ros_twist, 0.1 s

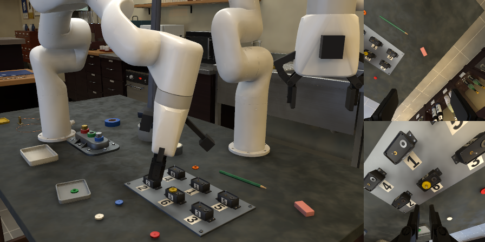R 413 139 77, 4 -23 -97, 98 19 -1, 18. L 448 458 247, 0 0 -100, 0 100 0, 89. Camera 1095 346 390, -94 -21 -28, -21 98 -1

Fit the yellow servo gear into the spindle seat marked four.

right_twist: {linear: {x: 0.002, y: 0.035, z: -0.043}, angular: {x: -0.03, y: -0.06, z: -0.16}}
right_gripper: {position: 0.018}
left_twist: {linear: {x: 0.000, y: 0.001, z: 0.000}, angular: {x: 0.00, y: 0.00, z: 0.00}}
left_gripper: {position: 0.089}
